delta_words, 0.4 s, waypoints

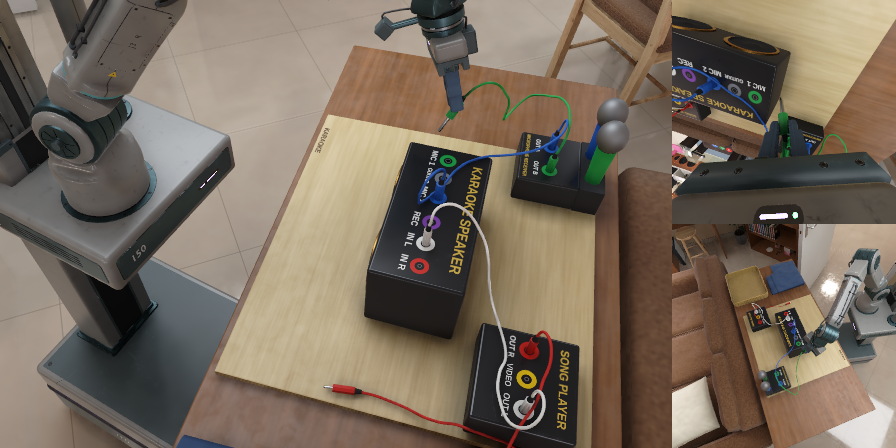R 194 636 778, 26 94 -22, -3 24 97, 14. Base. Camera 845, 0 77 63, 100 0 0

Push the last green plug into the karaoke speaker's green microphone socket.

R left 9 up 27 near 46 tipaway 6 cw 15 tipright 24 close 7 B500500500
